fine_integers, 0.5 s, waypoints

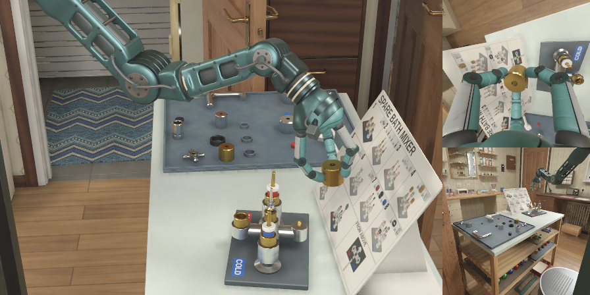R 652 -272 262, 29 -12 -95, -69 66 -29, 36, tips 0 -26 152, 23 14 152, -23 13 151. Base. Camera 390 -1432 956, 4 87 -48, 100 -5 -1
65250,-27186,26191,-11665,26594,-3309,3643,0,-2616,15241,2339,1350,15159,-2284,1319,15121,0,0,0

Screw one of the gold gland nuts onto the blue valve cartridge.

53752,-24054,18848,-12342,26245,-3267,2136,0,-1841,14970,937,1099,14660,-905,831,14648,-7,0,5
